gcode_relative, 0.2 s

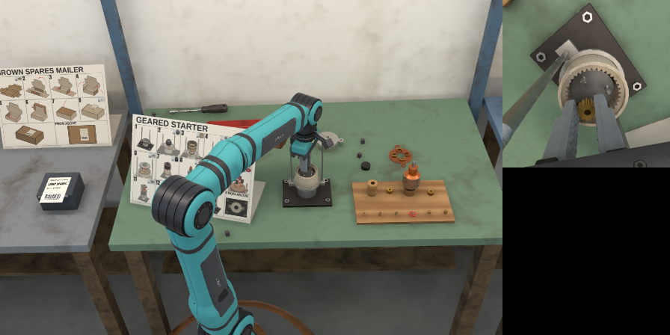R 344 -385 121, 0 0 -100, -69 72 0, 18. Base. Camera -911 141 1391, 71 -19 -68, -33 -94 -7

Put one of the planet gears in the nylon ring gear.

G91 G1 X0.0 Y0.0 Z0.0 A0.0 B0.0 C0.0 S32.9
